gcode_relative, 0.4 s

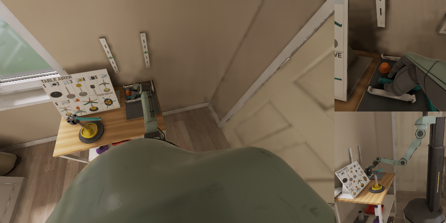R 764 -81 31, 16 48 -86, 92 -38 -4, 9, tips 19 37 148, 21 76 150, 8 52 89, -14 48 80. Base. Camera 90 -33 797, 45 -25 -86, -49 -87 0

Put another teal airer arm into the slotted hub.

G91 G1 X-0.1 Y0.1 Z-1.1 A0.0 B0.0 C0.0 S2.5
M100 (thumb) -0.4 4.4 0.0
M100 (index) 0.4 -4.7 -0.1
